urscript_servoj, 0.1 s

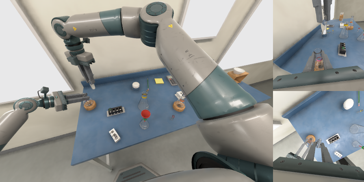R joints 113 -3 -104 70 -63 85 -73, 616 122 229, -1 0 -100, -62 -79 1, 22. L joints 32 52 -29 111 95 -52 145, 626 190 104, 39 -81 -43, -90 -44 0, 26. Torso joints 681. Base. Head -16 44. Camera 135 -20 560, 69 -20 -70, -28 -96 0
servoj([1.9722, -0.0579, -1.8086, 1.2159, -1.0995, 1.4871, -1.2725]) # right
rq_move(211) # right
servoj([0.5572, 0.9021, -0.5067, 1.9341, 1.6557, -0.8993, 2.5341]) # left
rq_move(202) # left
set_torso([0.681])
set_base([0.000, 0.000, 0.0000])
set_head([-0.2798, 0.7682])

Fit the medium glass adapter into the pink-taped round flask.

servoj([1.9372, -0.2155, -1.7993, 1.0035, -1.1065, 1.5139, -1.3121]) # right
rq_move(226) # right
servoj([0.5582, 0.9021, -0.5076, 1.9346, 1.6543, -0.9001, 2.5357]) # left
rq_move(218) # left
set_base([0.000, 0.000, 0.0002])
